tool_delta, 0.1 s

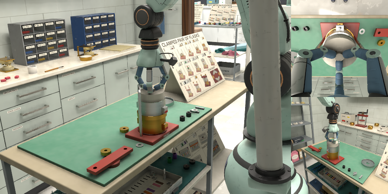R 7 333 1033, 0 100 1, -92 0 -40, 17, tips 0 -17 131, 15 8 132, -14 7 132. Base. Camera 499, -1 32 95, 100 4 0

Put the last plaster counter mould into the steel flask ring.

R501500505500500500485t500507496i488494492m512494492 B500500500
